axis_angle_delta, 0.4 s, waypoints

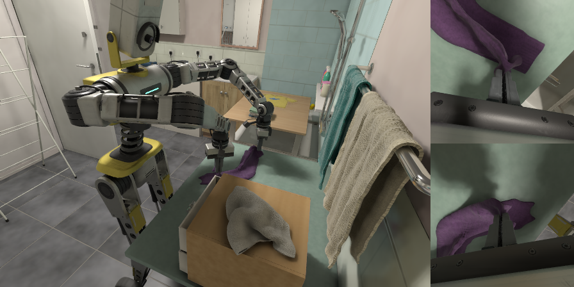R 346 93 900, 0 0 -100, -79 -61 0, 3. L 466 354 900, 0 0 -100, -29 96 0, 4. Base. Camera 603 -630 1466, -31 81 -50, 92 38 4

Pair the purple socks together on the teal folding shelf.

right position: -3.2 1.2 -5.5; rotation: 0.58 0.75 0.32 0.1; gripper: 0.1
left position: -3.1 1.6 -5.4; rotation: 0.56 0.64 -0.53 0.3; gripper: 0.5
base: 0.0 0.0 0.0
